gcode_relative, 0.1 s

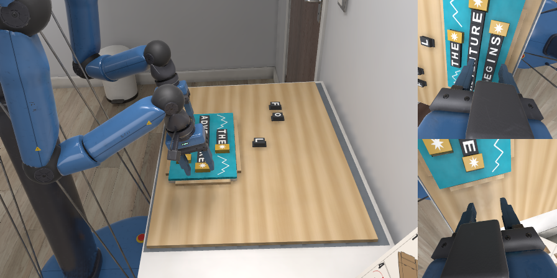R 372 -136 891, 25 7 -97, 97 -1 25, 54. L 315 71 892, 22 -14 -97, -97 -1 -22, 54. Base. Camera 443 -947 1590, -4 80 -60, 100 1 -6

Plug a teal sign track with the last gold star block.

M2
